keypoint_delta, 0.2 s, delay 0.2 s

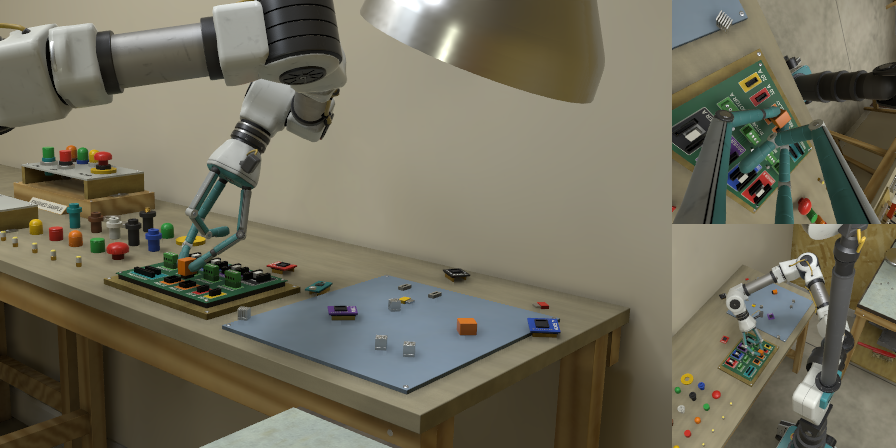R -226 361 1336, -43 84 -33, -90 -36 26, 36, tips 0 -13 199, -38 -22 123, -14 9 202. Base. Camera 418, 0 22 98, 100 -2 0

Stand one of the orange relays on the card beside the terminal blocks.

R500504500487496505514507497t500506498i500500500m507490497 B500500500
